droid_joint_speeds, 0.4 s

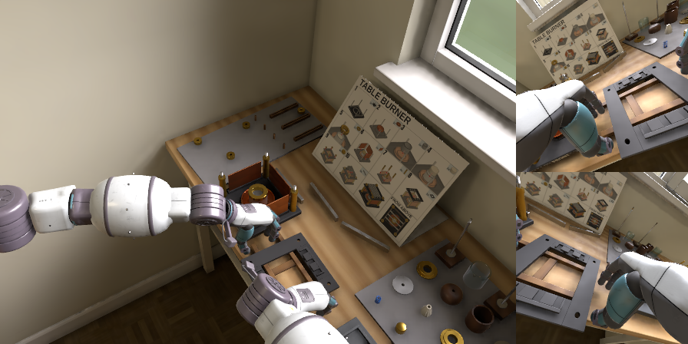R joints 85 85 -77 127 38 -84 109, 570 -498 33, 6 2 -100, 54 -84 2, 58, tips 21 19 153, 34 97 155, 9 97 155. L joints 102 0 -89 75 56 -53 39, 749 -348 33, -2 -6 -100, -72 70 -3, 58, tips 21 -19 153, 30 -97 154, 6 -97 155. Torso joints 451. Base. Camera 72 -492 1100, 65 14 -75, 21 -98 0

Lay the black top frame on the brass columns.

[0.11, -0.07, -0.15, -0.05, -0.02, 0.00, 0.04, 0.51, 0.000, 0.000, 0.000, 0.000, 0.000, 0.000, 0.000, 0.000, 0.000, -0.02, -0.02, -0.04, -0.01, -0.03, 0.03, 0.04, 0.51, 0.000, 0.000, 0.000, 0.000, 0.000, 0.000, 0.000, 0.000, 0.000, 0.003, 0.000, 0.000, 0.000]
